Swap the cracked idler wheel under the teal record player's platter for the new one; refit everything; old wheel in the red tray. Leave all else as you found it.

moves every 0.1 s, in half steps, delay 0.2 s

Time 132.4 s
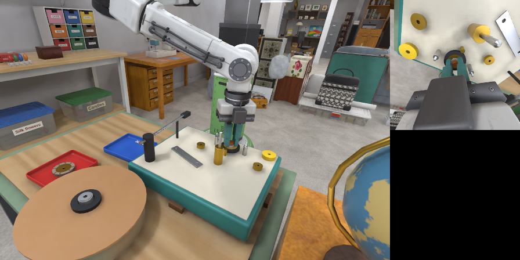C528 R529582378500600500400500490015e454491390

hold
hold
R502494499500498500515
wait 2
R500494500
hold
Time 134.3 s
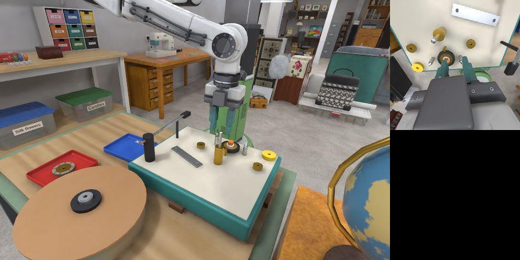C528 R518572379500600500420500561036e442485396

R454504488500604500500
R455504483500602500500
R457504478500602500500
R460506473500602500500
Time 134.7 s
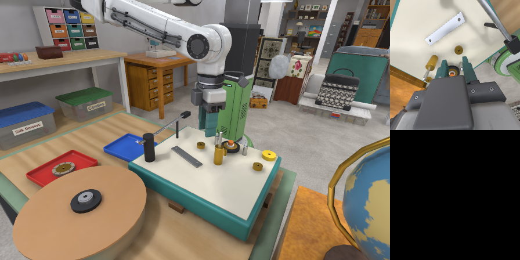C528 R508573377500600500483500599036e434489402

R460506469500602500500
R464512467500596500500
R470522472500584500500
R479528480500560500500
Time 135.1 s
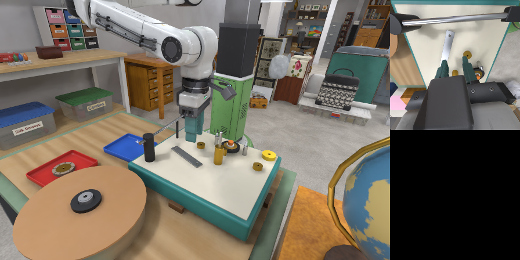C528 R499575370500600500559500580036e429493407

R488530489498532501500
R497524497498512501500
R500514500
R501506502
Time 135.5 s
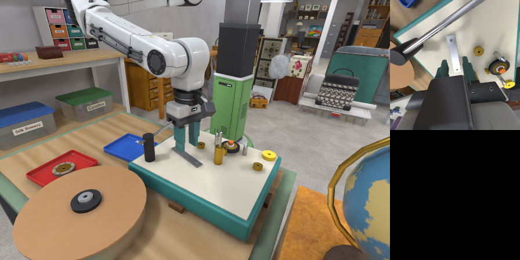C528 R497580368500600500576500566036e429497408

hold
hold
hold
R500510500
R500522500
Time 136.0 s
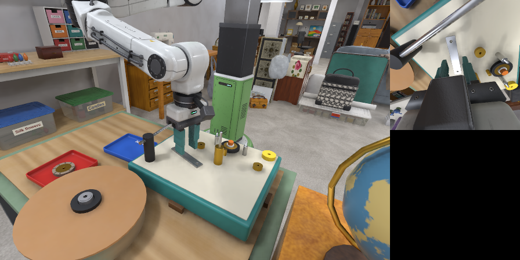C528 R497581368500600499575500566036e429498409

R500528500
R500524500501500502500
R500514500
hold
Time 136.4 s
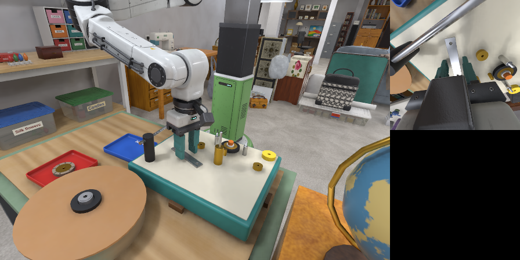C528 R497586368500600500575500566036e430500408

hold
R500500500500500500464
hold
hold
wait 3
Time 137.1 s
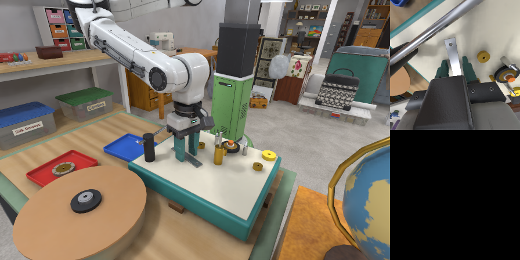C528 R497587368499600500575500566031e431501408

hold
hold
hold
hold
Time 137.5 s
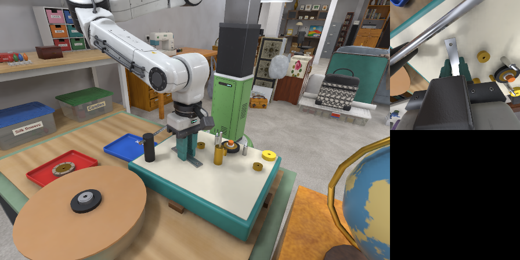C528 R497587368499600500575500566021e431501408

R500484500e495500504
R503466503e492490502
R510440511499498498500
R523424520500494500500
R546432538500486500500
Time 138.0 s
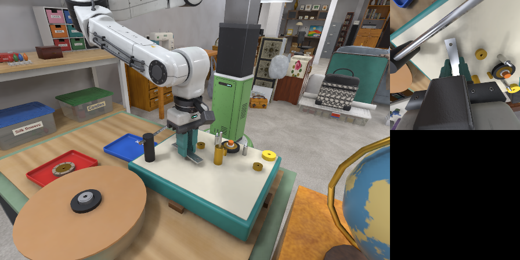C528 R498578369500600499575500567021e429498409

R570452553500480500500
R589468547500478500500
R600476531502476499500
R599490514502476499500
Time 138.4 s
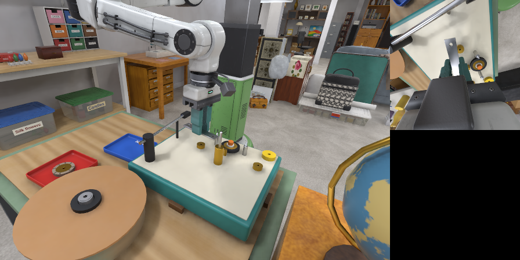C528 R511569377500600499566501575021e434493403

R587502501500480500500
R556520497500488500500
R524534496
R506536498
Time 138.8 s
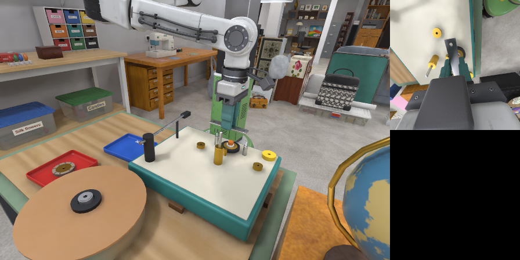C528 R529571378500600500555500584021e449494393

R502528499
R500520500
R501516502
R501508502
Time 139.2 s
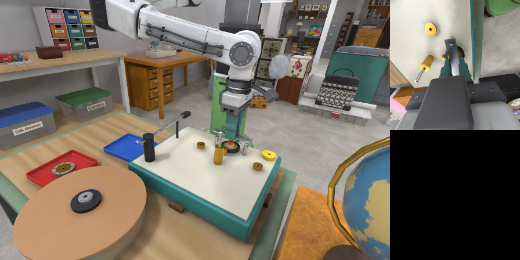C528 R529576378500600500555500584021e451498394

hold
hold
R500502500
R500508500
R500510500
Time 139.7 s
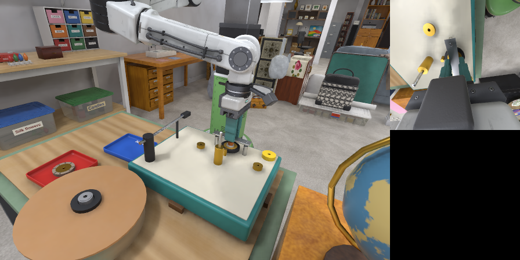C528 R529577378500600500555500584021e451498394

R500508500500500500515
R500504500
hold
hold
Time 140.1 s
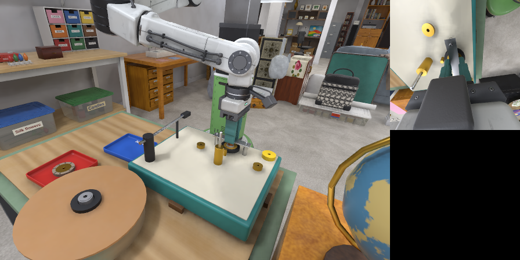C528 R529579378500600500555500584021e451499394

hold
hold
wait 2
R500486500
R500472500500496500504
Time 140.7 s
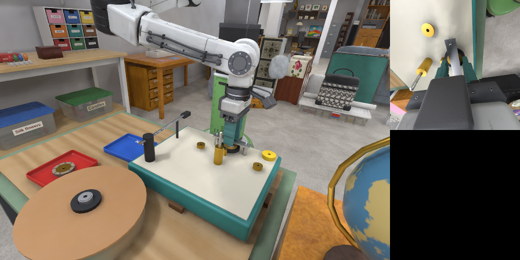C528 R529579378500600500555500584036e451500394

R506466492500478500500
R513468481500456500500
R523478467500428500500
R529490459500406500500
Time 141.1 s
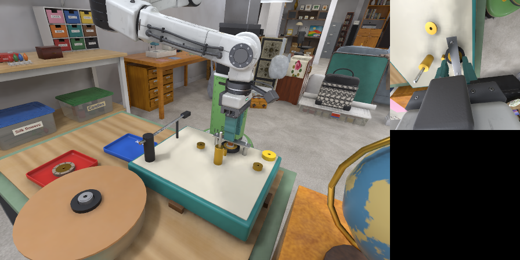C528 R530574377500600500546500589036e452495392

R531498454500394500500
R531502452500390500500
R533504452500388500500
R531506454500390500500
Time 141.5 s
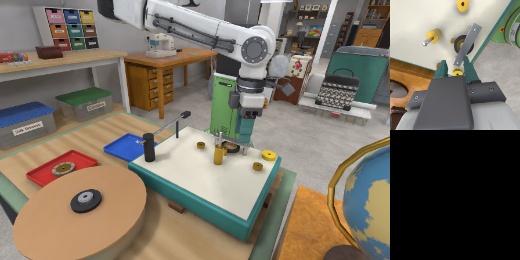C528 R536572368500600500480500598040e460491388

R528512457500398500500
R526518462499412498500
R518524477499442498500
R509524489500470500500
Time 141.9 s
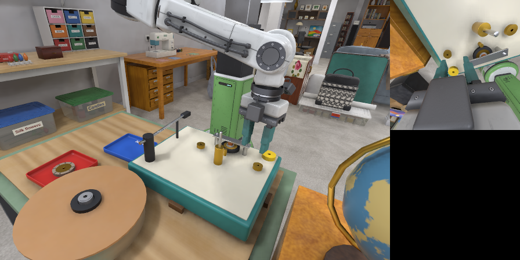C528 R542574359499600501418499557040e469492386

R501518496498488501500
R500510500
R501504502
hold
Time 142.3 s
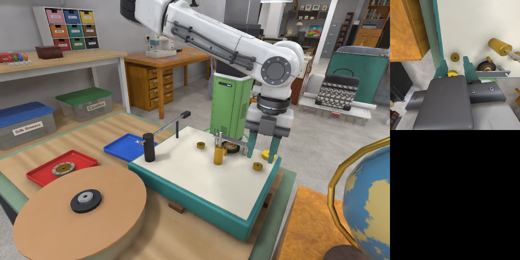C528 R543579356500600500408500539040e471494385

hold
hold
R500506500
R500514500
R500526500
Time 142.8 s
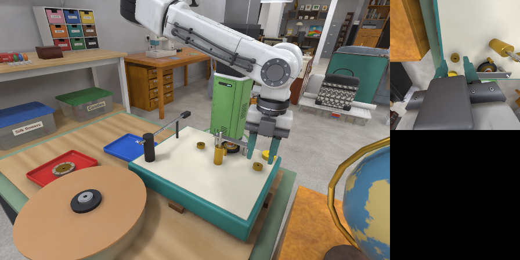C528 R544579356500600500408500539040e471494385

R498532501
R498528501
R500518500
hold
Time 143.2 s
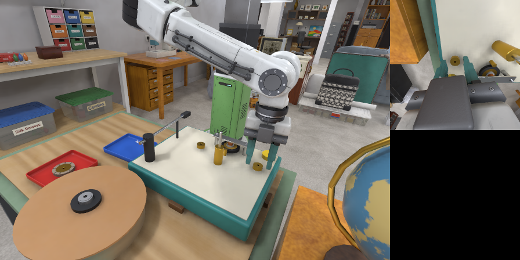C528 R543585356500600500408500539040e472497386

R500504500
hold
R500500500500500500460
hold
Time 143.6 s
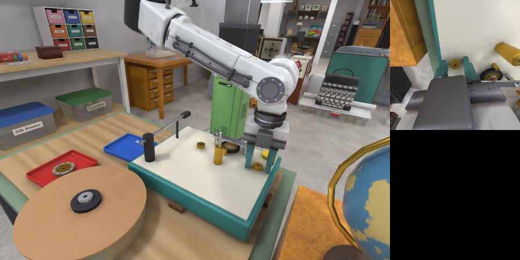C528 R544587356500600500408500539040e473498386

hold
hold
hold
hold
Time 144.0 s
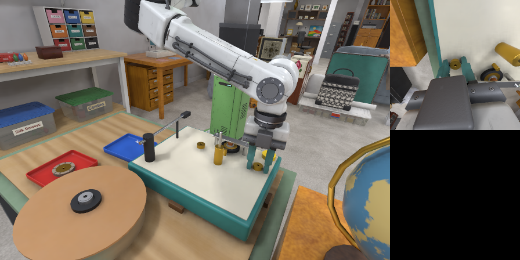C528 R544587356500600500408500539025e473498386

hold
hold
R499484503500498500500
R498468507500488500500
R495456516500460500500e481478500
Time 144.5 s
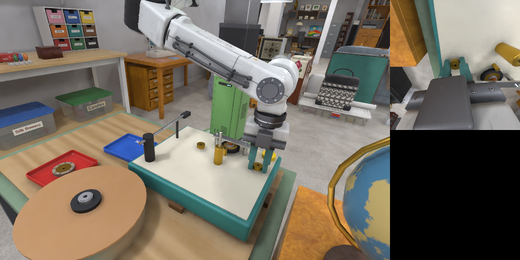C528 R543586356500600500408500539024e472498386

R492452528502428499500
R489454537502406499500
R486460542500394500500
R486466542500390500500
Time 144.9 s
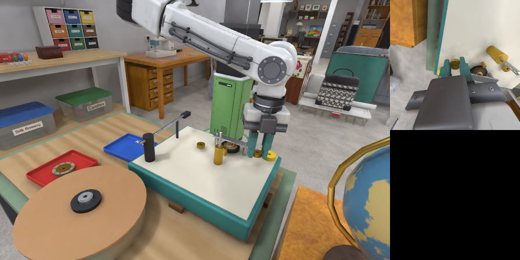C528 R542576361500600500400500494024e467492386

R486470540501392502500
R488480535501408502500
R490492528500430500500
R495512516500458500500
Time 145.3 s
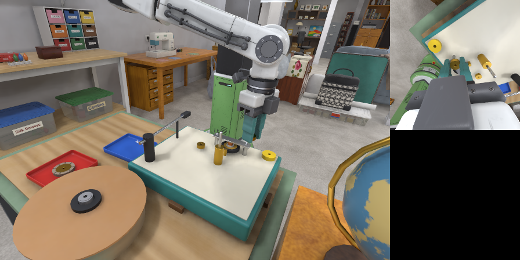C528 R539570370500600500431500427024e463485386

R498524507500482500500
R501526502
R500522500
R500518500500500500500
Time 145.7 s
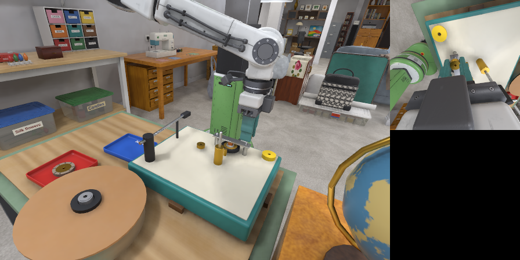C528 R538575372500600500446500416024e462487387

R500516500
hold
hold
hold
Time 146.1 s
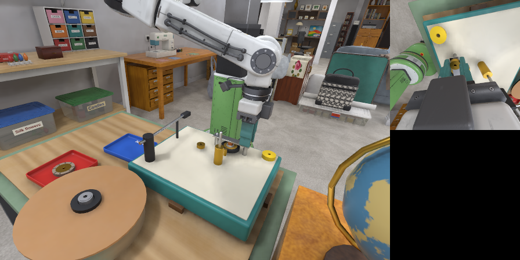C528 R539577372500600500447500415024e463489387

R500502500500546500500
R500502500500592500500
R500502500500612500500e493518504
R500502500500614500500
R500502500500614500500
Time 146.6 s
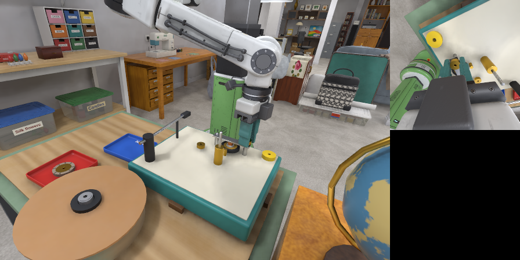C528 R539577372500600500412500452024e463491387

R500502500500616500500
R500502500500616500500
R500502500500616500500e492522507
R500502500500614500500
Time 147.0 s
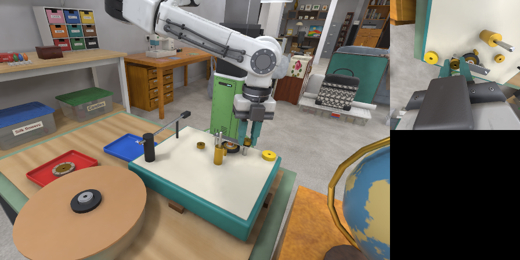C528 R539577372500600500402500522024e462494388

R500502500500614500500
R500502500500616500500
R500502500500616500500e494526508
R500502500500614500500
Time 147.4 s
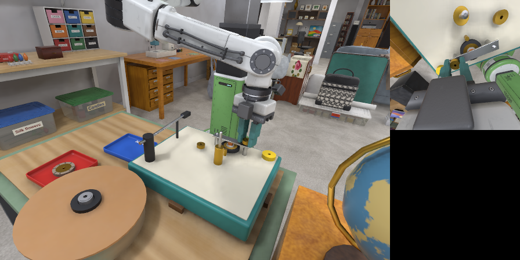C528 R539577372500600500449500586024e461498389

R500502500500614500500
R500502500500616500500
R500502500500616500500
R500502500500616500500e495532512
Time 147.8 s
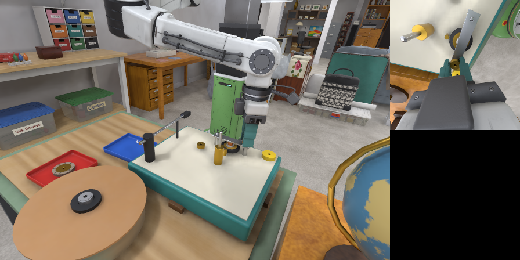C528 R539577372500600500538500592024e460502391

R500502500500616500500
R500502500500614500500
R500502500500614500500
R500502500500616500500
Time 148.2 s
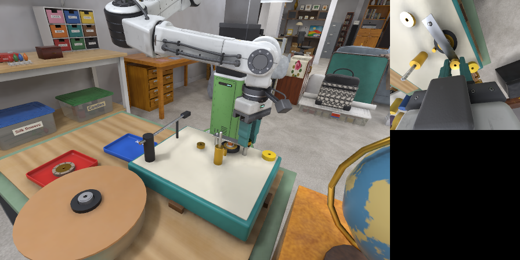C528 R539577372500600500594500535024e460508393

R500502500500616500500e501538516
R500502500500614500500
R500502500500614500500
R500502500500616500500
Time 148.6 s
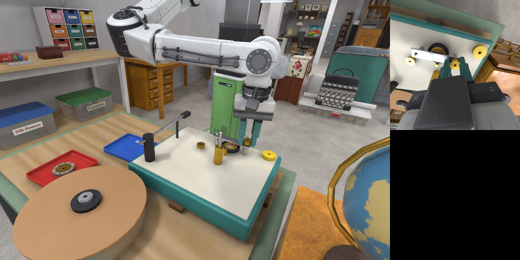C528 R539577372500600500594500465024e460515396

R500502500500616500500
R500502500500616500500
R500502500500608500500e509542522
R498502501500570500500
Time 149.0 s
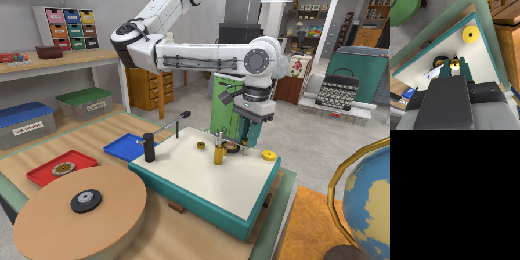C528 R539577372500600500538500407024e461522399

hold
hold
R500502500500502500500
hold
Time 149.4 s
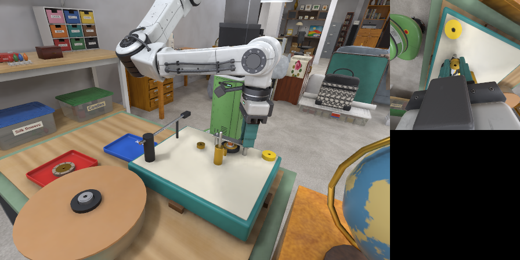C528 R539577372500600500498500400024e462526401

hold
R498500501500500500510
R498496501500494500500
R500496500500456500500
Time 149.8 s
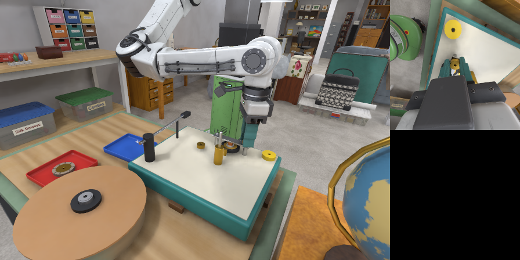C528 R539577372500600500498500400024e462526401

R500496500500416500500
R500496500500394500500
R500498500500390500500
R500500500500390500500
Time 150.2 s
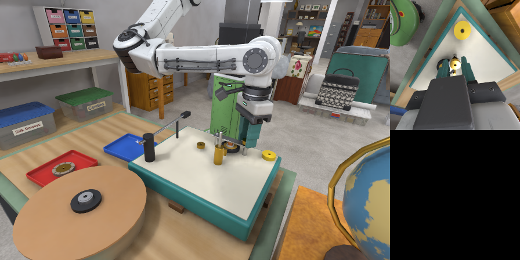C528 R539577372500600500546500411034e460520398

R500500500500392500500
R498498501500392500500
R500498500500390500500
R500498500500390500500e499476490
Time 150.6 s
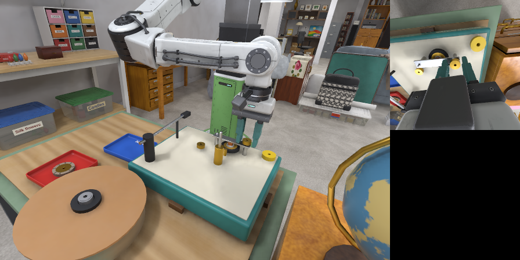C528 R538577372500600500598500480034e460513395

R501500502500390500500
R501500502500390500500
R500500500500390500500
R500500500500390500500
